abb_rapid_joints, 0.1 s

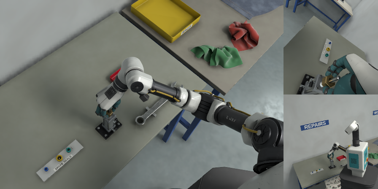R joints 20 37 99 61 -86 -34, 492 -346 156, 1 -1 -100, 71 70 0, 21, tips 15 28 124, 24 64 126, 6 65 125, -10 42 56, -22 41 51. Torso joints 423. Base. Camera 408 134 1157, -3 -50 -86, -99 -13 11
MoveAbsJ [19.8,36.9,99.5,60.8,-86.3,-33.8], vmax, fine, tool0;
g_MoveTo 21.3;
Set_thumb [15.2,28.1,123.9];
Set_index [23.9,64.1,125.6];
Set_middle [6.0,64.6,124.8];
Set_ring [-9.8,41.9,56.2];
Set_little [-21.7,41.0,51.4];
Set_torso [423.5];
Set_base [0.0,0.0,0.0];

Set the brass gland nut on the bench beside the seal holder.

MoveAbsJ [20.3,37.2,99.3,61.4,-86.7,-33.5], vmax, fine, tool0;
g_MoveTo 6.4;
Set_thumb [16.2,42.1,119.9];
Set_index [22.4,56.6,123.1];
Set_middle [6.0,60.6,122.8];
Set_ring [-10.7,42.6,55.6];
Set_little [-21.6,41.7,50.7];
